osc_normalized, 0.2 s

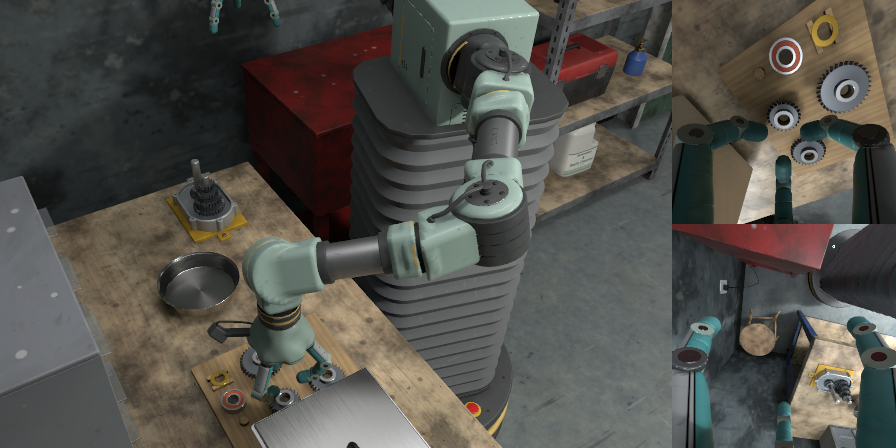R 388 -349 1187, 0 0 -100, 0 100 0, 142, tips 0 -82 147, 71 41 147, -71 41 147. L 475 495 971, 0 0 -100, 29 -96 0, 38, tips 0 27 133, 24 -13 133, -23 -14 132. Base. Camera 565 1104 1812, -20 -73 -65, -97 26 1

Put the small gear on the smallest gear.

[0.000, 0.000, 0.000, 0.000, 0.000, 0.000, -1.00, 0.000, 0.000, 0.000, 0.000, 0.000, 0.000, 0.000, 0.000, 0.000, 0.006, -0.003, -0.112, 0.000, 0.000, 0.000, 0.46, 0.000, 0.000, 0.000, 0.000, 0.000, 0.000, 0.000, 0.000, 0.000, 0.000, 0.000, 0.000]
